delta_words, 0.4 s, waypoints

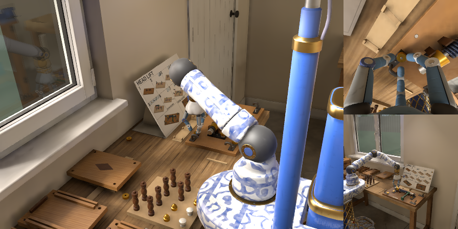R 71 836 1406, -1 100 0, 96 1 -26, 31, tips 0 -23 146, 20 12 147, -20 12 147. Base. Camera 893, -2 47 88, 100 5 0

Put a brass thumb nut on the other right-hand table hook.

R left 26 up 69 near 37 tipaway 1 ccw 3 open 2t500500500i501501500m499500500 B500500500
